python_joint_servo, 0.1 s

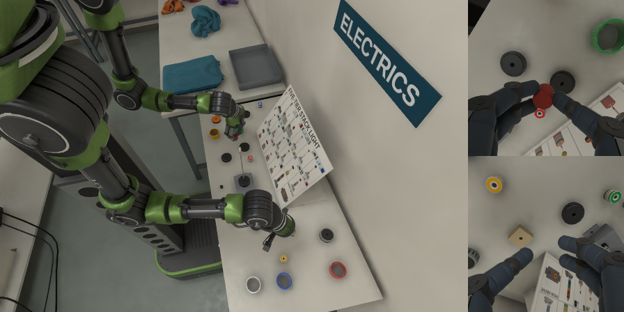R joints 15 -16 113 -3 -64 -152, 410 -280 141, 2 26 -97, -79 60 14, 28, tips 0 -23 146, 12 22 147, -12 22 147. L joints -22 -19 112 -32 -75 -117, 358 159 113, -6 -4 -100, 79 61 -8, 13, tips 0 15 145, 12 -16 146, -12 -16 146. Torso joints 740. Base. Camera 301 -519 947, 3 56 -83, 98 -18 -9
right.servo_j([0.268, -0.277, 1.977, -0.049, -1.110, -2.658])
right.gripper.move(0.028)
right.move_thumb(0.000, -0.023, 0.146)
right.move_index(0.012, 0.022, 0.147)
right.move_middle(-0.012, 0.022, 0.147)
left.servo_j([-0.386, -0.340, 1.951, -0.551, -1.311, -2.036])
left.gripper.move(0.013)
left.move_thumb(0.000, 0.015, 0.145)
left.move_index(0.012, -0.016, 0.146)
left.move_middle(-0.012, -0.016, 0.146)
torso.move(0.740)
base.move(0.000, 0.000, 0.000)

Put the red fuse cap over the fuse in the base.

right.move_middle(-0.012, 0.021, 0.147)
left.servo_j([-0.655, -0.356, 1.957, -0.596, -1.465, -1.779])
left.gripper.move(0.000)
left.move_thumb(0.000, 0.009, 0.143)
left.move_index(0.012, -0.012, 0.145)
left.move_middle(-0.012, -0.011, 0.145)
